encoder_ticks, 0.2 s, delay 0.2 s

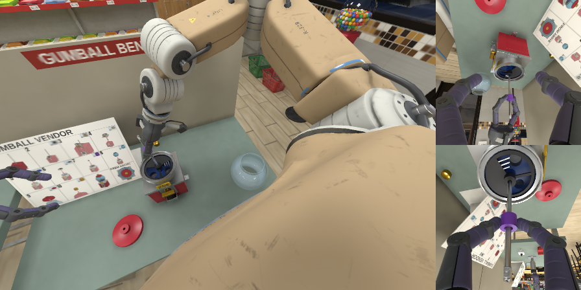R joints 111 25 -108 114 -52 -4 36, 419 -80 288, 29 36 -89, -80 60 -1, 17, tips 0 -17 146, 0 17 146. L joints 106 36 -95 92 -67 29 -28, 429 149 334, -2 -50 -87, 100 -3 -1, 76, tips 0 47 146, 0 -46 147. Torso joints 565. Base. Head -44 53. Camera 72 -51 666, 43 -42 -80, -70 -71 0
3312,2337,820,3346,1453,2007,2461,17,0,-17,146,0,17,146,3250,2463,971,3092,1283,2378,1732,76,0,47,146,0,-46,147,565,0,0,2048,1542,2652

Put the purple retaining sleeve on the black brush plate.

3198,2328,777,3318,1512,1902,2393,3,0,-4,141,0,-1,139,3249,2464,971,3093,1283,2377,1733,76,0,47,146,0,-46,147,565,0,0,2048,1543,2652
